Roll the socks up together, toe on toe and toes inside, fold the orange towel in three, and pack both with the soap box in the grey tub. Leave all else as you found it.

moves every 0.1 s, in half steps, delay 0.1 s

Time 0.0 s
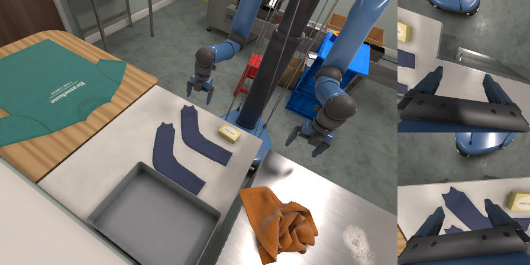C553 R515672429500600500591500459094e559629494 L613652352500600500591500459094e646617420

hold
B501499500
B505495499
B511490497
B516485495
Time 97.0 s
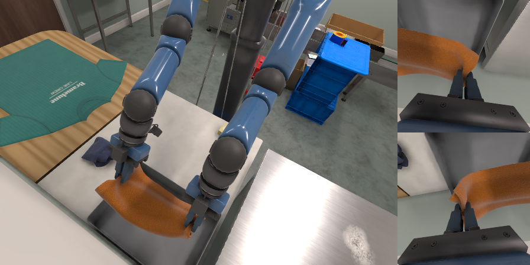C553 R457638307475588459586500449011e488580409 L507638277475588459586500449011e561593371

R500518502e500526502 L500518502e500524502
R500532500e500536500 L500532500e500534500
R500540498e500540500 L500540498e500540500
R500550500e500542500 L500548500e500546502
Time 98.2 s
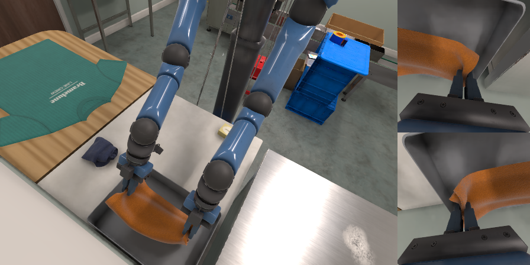C553 R457665307475587458586500449011e488607409 L507665277475588459586500449011e561619371

R498542502e500544500 L500540500e500544502
R498540502e500544500 L500540502e500544502
R500540500e500542500 L500540502e500542502
R500540500e500542500 L500540500e500542500
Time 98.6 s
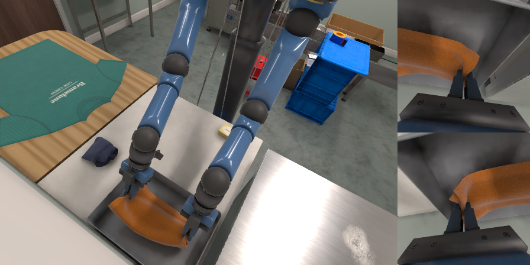C553 R457675307475587458586500449011e488616409 L507675277475588459586500449011e561629371

R500542500e500542500 L500542500e500542500
R500538502e500544500 L500540500e500542500
R500530502e500544502 L502530500e500542500
R500520500e500534502 L502518500e500532500
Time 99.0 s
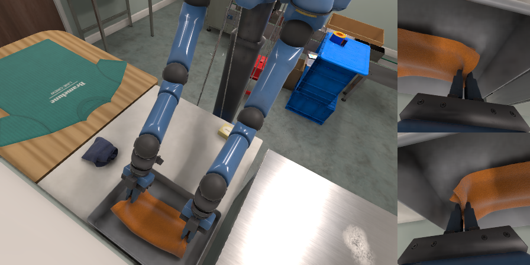C553 R457684307475588459586500449011e488626409 L507684277475588458586500449011e561638371

R500508500e500514500 L500508502
hold
hold
R500500502
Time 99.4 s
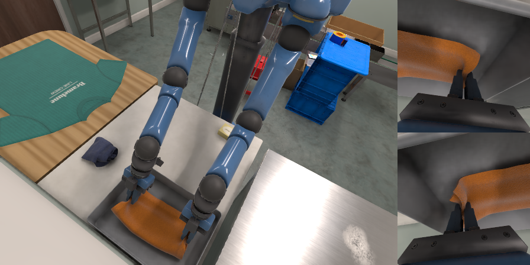C553 R457685307475587458586500449011e488628409 L507685277475588458586500449011e561640371

hold
R500502500500500500521 L500502500500500500521
R498504502 L502504500
R497508503 L504508499
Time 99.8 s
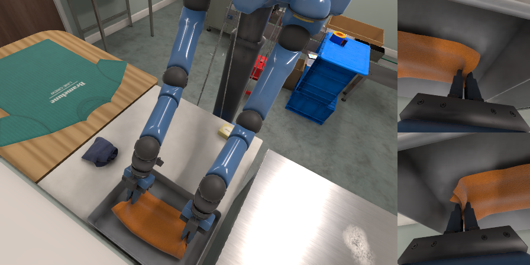C553 R457685307475587458586500449011e487628410 L507685277475588458586500449011e561640371

R493510506 L507510496
R491508506 L511510494
R487506507 L513504493
R485500507 L515498493
